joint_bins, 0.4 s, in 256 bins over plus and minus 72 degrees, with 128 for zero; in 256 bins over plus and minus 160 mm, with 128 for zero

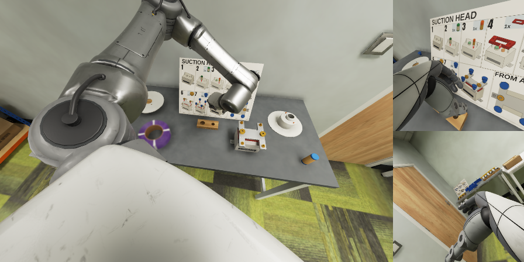R joints 164 91 113 140 -61 -89 -116, 381 -481 324, 94 30 -17, 31 -95 6, 104, tips 9 -10 133, 25 112 135, 7 113 135, -11 113 131. L joints 90 52 -103 116 -120 93 -7, 553 234 123, 34 -6 -94, -18 -98 0, 34, tips 14 -25 134, 25 -76 135, 7 -76 135, -11 -43 71. Torso joints 784. Base. Head 38 57. Camera 113 39 620, 43 34 -84, 62 -79 -1

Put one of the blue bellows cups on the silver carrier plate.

128 128 128 128 128 128 128 255 128 128 128 128 128 128 128 128 128 128 128 128 128 128 128 128 128 128 128 85 128 128 128 128 128 128 128 128 128 128 128 128 128 81 168 128 128 128
